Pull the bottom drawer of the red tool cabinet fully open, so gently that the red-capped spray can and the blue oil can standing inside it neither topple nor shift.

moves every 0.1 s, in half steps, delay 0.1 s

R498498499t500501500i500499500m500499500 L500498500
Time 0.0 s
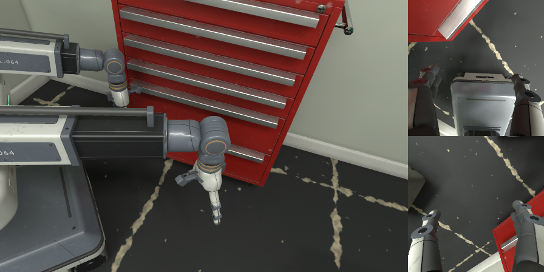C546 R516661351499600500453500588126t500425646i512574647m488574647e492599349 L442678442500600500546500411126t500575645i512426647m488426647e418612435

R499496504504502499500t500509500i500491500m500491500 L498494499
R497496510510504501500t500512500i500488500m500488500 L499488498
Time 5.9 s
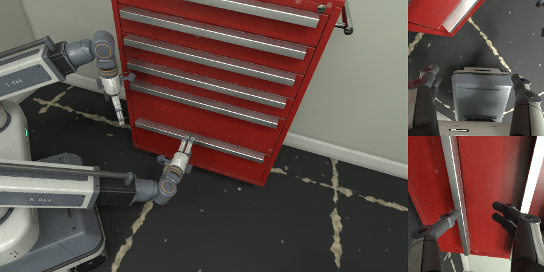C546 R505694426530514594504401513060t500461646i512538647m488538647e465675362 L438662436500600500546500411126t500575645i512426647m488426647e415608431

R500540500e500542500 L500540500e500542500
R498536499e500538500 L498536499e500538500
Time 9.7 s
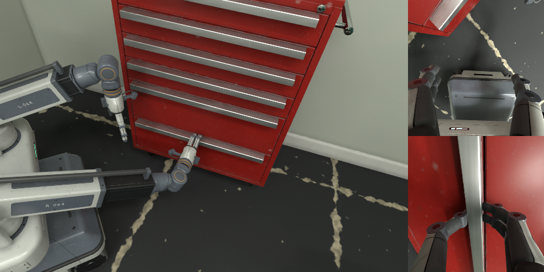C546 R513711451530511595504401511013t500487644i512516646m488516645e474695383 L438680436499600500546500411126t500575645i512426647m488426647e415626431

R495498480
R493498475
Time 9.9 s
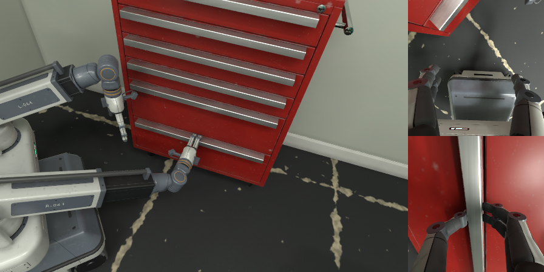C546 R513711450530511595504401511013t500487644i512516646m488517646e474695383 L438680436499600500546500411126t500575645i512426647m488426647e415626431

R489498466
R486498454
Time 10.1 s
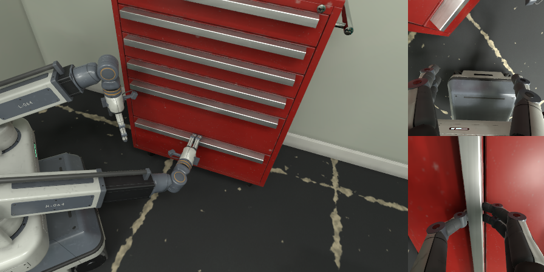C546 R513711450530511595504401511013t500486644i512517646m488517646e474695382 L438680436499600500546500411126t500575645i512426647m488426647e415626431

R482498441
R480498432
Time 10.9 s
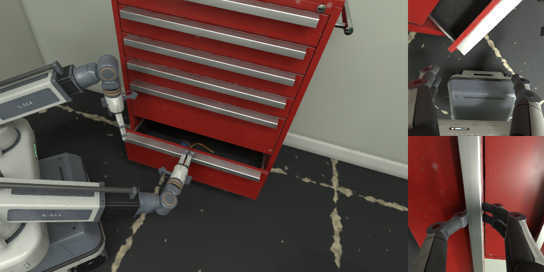C546 R505711426530511595504401510013t500487644i512516646m488516645e465694362 L438680436499600500546500411126t500575645i512426647m488426647e415626431

R475498420
R475498422
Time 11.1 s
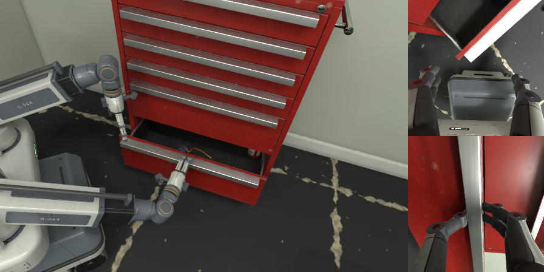C546 R503711418530511595504401510013t500487644i512516646m488516645e463694355 L438680436499600500546500411126t500575645i512426647m488426647e415626431

R477498422
R475498422
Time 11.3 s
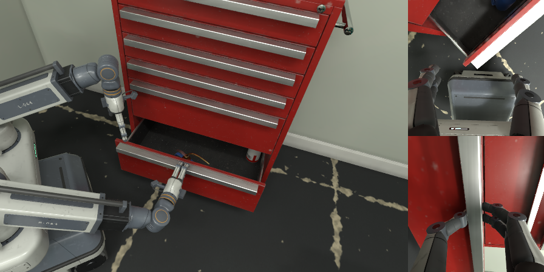C546 R500711410530511595504401510013t500487644i512516646m488516645e460694349 L438680436499600500546500411126t500575645i512426647m488426647e415626431

R475500420
R475500420
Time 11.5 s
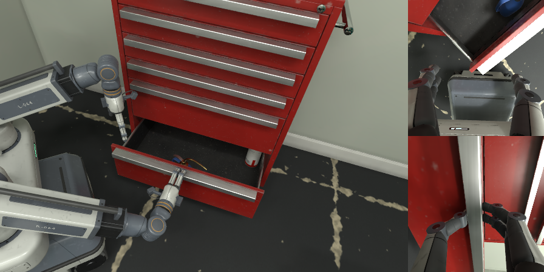C546 R498711403530511595504401510013t500487644i512516646m488516645e458693343 L438680436499600500546500411126t500575645i512426647m488426647e415626431

R475498420
R475498420
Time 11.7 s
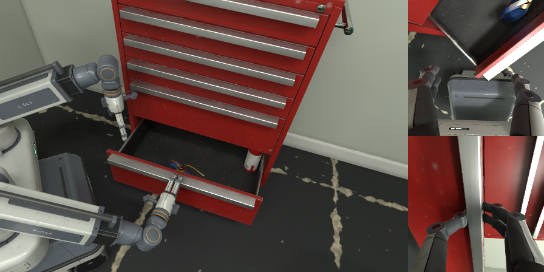C546 R496711395530511595504401510013t500487644i512516646m488516645e455693337 L438680436500600500546500411126t500575645i512426647m488426647e415626431

R475500422
R475500422
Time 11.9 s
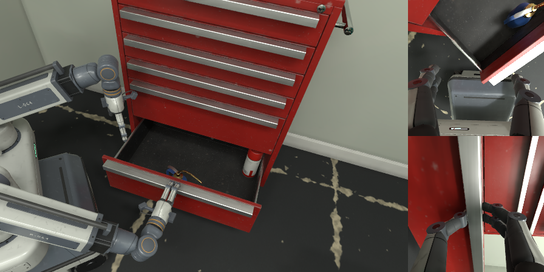C546 R493711387530511595504401510013t500487644i512516646m488516645e453693331 L438680436499600500546500411126t500575645i512426647m488426647e415626431

R477500422
R476500424
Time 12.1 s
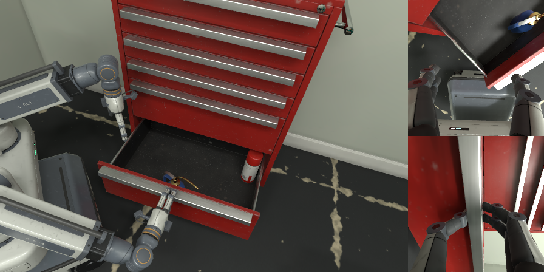C546 R491711380530511595504401510013t500487644i512516646m488516645e451693325 L438680436500600500546500411126t500575645i512426647m488426647e415626431

R480500434
R483500443
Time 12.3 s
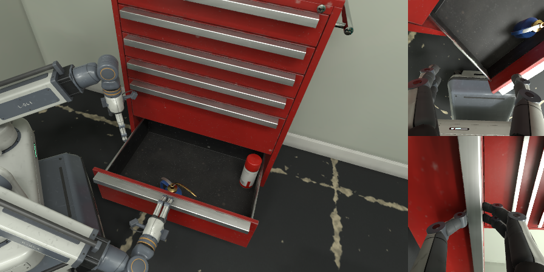C546 R489711373530511595504401510013t500487644i512516646m488516645e449693320 L438680436500600500546500411126t500575645i512426647m488426647e415626431

R486500456
R490500468
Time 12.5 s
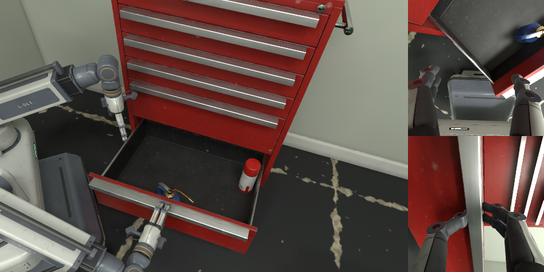C546 R487711367530511595504401510013t500487644i512516646m488516645e448693315 L438680436500600500546500411126t500575645i512426647m488426647e415626431

R495500482
hold
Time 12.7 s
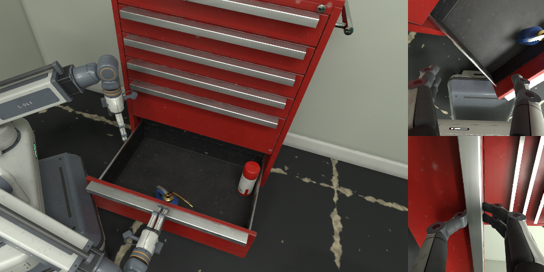C546 R486711364530511595504401510013t500487644i512516646m488517645e447693313 L438680436500600500546500411126t500575645i512426647m488426647e415626431

R496498491
hold
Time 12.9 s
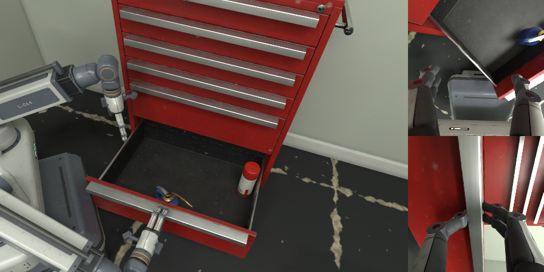C546 R486711364530511595504401510013t500487644i512516646m488516645e447693313 L438680436500600500546500411126t500575645i512426647m488426647e415626431

hold
R495500488 L498498499
R493500481
R492498479
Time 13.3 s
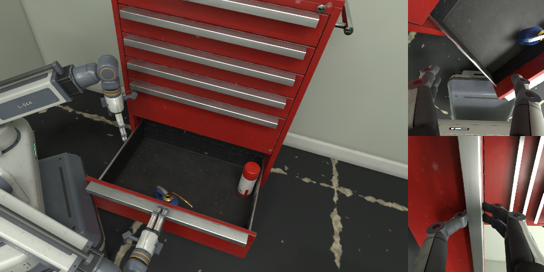C546 R486711364530511595504401510013t500487644i512517646m488517646e447693313 L438680436500600500546500411126t500575645i512426647m488426647e415626431

R500498500500500500500
L501498498
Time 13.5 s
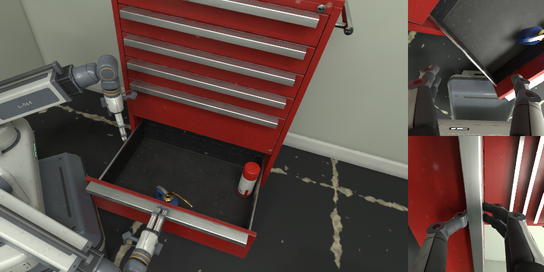C546 R486711363530511595504401510013t500487644i512517646m488517646e447693313 L438680436500600500546500411126t500575645i512426647m488426647e414626431

hold
Ri500466482m500466482
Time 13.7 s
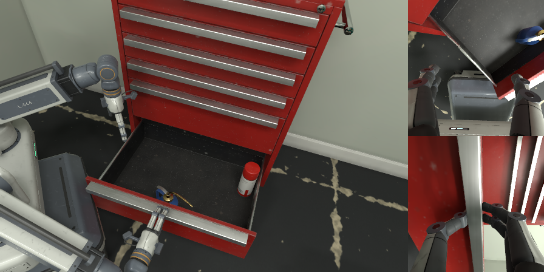C546 R486711364530508595503400508012t500487644i512516645m488516645e447694313 L438680435500600500546500411126t500575645i512426647m488426647e415626431

hold
L499498502
Rt500533479i500472487m500472487
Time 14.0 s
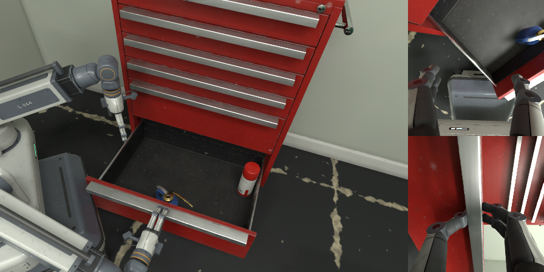C546 R486711364530508595503400507012t500487643i512516645m488516645e447694313 L438680435500600500546500411126t500575645i512426647m488426647e415626430

R498498493t500514494i500489496m500489496
R498498491t500499500i500501500m500501500
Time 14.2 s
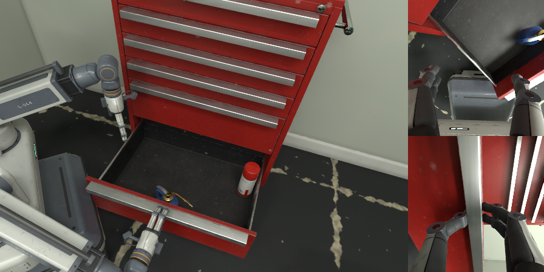C546 R486711364530508595503400507012t500487644i512516645m488516645e447694313 L438680436500600500546500411126t500575645i512426647m488426647e415626431

R498498491t500498500i500502500m500502500
R498498491t500498500i500502500m500502500
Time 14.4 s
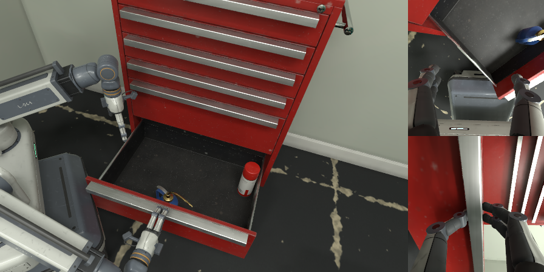C546 R486711364530509595503400508016t500485645i512518646m488518646e447694313 L438680436500600500546500411126t500575645i512426647m488426647e415626431

R496498491t500498499i500502499m500502499
R495498488t500487500i500511500m500511500
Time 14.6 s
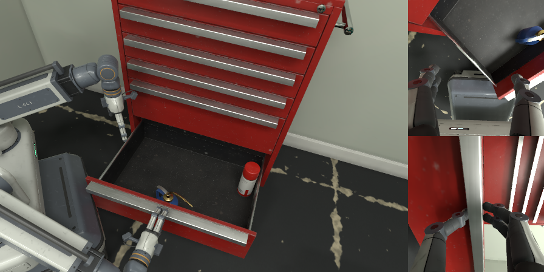C546 R486711363530510595504401510020t500483645i512520646m488520646e447693312 L438680436500600500546500411126t500575645i512426647m488426647e415626431

R491498474t500475500i500521500m500522500
R487500457t500466499i500526501m500527501
